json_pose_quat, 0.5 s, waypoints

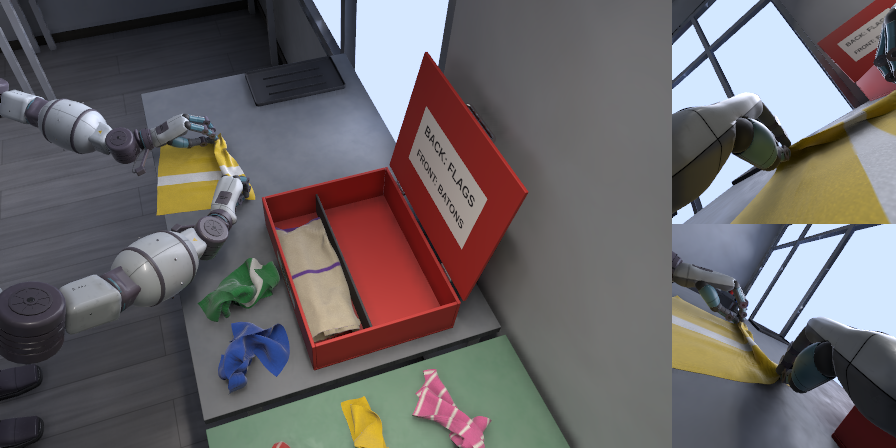R 937 -4 30, 35 51 -79, 44 65 62, 0, tips 16 57 150, 29 64 154, 6 66 153. L 906 246 37, 83 1 -56, -56 0 -83, 0, tips 21 -52 152, 28 -70 154, 6 -65 153. Base. Camera 847 -1112 1254, 20 59 -78, 95 -32 0
{"right": {"position": [0.937, -0.004, 0.030], "rotation": [0.096, 0.278, 0.903, 0.312], "gripper": 0.000, "thumb": [0.016, 0.057, 0.150], "index": [0.029, 0.064, 0.154], "middle": [0.006, 0.066, 0.153]}, "left": {"position": [0.906, 0.246, 0.037], "rotation": [0.334, -0.628, 0.622, -0.328], "gripper": 0.000, "thumb": [0.021, -0.052, 0.152], "index": [0.028, -0.070, 0.154], "middle": [0.006, -0.065, 0.153]}, "base": [0.000, 0.000, 0.000]}

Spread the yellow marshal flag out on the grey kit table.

{"right": {"position": [0.953, -0.006, 0.030], "thumb": [0.025, 0.078, 0.141], "index": [0.029, 0.047, 0.146], "middle": [0.007, 0.058, 0.150]}, "left": {"position": [0.915, 0.247, 0.035], "thumb": [0.025, -0.077, 0.140], "index": [0.029, -0.051, 0.147], "middle": [0.007, -0.060, 0.149]}}
